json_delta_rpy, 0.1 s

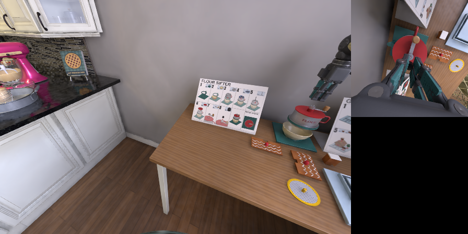R 958 -398 1100, -1 1 -100, -100 3 1, 13. Base. Camera 131 33 1397, 75 32 -58, 39 -92 0

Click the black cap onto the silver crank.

{"arm": {"grip": 0.00}}
